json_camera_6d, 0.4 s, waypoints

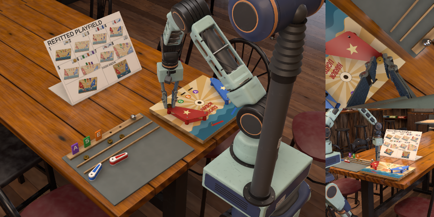R 27 -24 1777, 0 79 61, -99 10 -13, 20. Base. Camera 1154, 0 -79 -61
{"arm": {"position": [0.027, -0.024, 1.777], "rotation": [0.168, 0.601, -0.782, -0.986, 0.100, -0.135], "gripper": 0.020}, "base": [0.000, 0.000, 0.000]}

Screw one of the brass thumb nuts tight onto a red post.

{"arm": {"position": [0.028, -0.025, 1.778], "rotation": [-0.694, 0.440, -0.570, -0.720, -0.423, 0.550], "gripper": 0.014}, "base": [0.000, 0.000, 0.000]}
